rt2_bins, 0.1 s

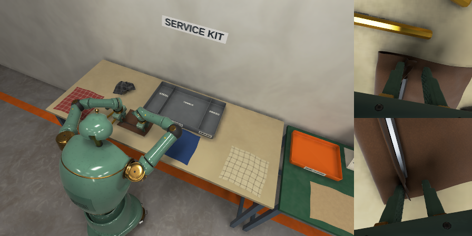R 514 -74 28, 13 0 -99, 99 -2 13, 30. L 520 125 28, 14 0 -99, 99 -3 14, 30. Base. Camera -242 -561 1287, 59 19 -78, 38 -92 7

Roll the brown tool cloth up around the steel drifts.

0 131 128 127 128 128 128 185 131 128 128 128 128 128 186 128 128 128
